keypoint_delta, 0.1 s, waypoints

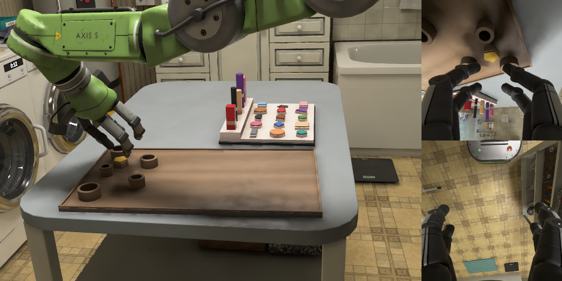R 555 274 768, 0 100 0, -94 0 34, 126, tips 18 -74 147, 18 74 147, -18 74 147, -18 -74 147. L -185 342 897, 35 84 41, -76 0 65, 33, tips 19 24 147, 18 -25 146, -18 -24 146, -18 25 147. Base. Camera 401, -2 37 93, 100 5 0

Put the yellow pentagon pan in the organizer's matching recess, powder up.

R500500500499500499499499499 L501510500494500502502500497t500500500i500500501m500500500r500498499 B500501499
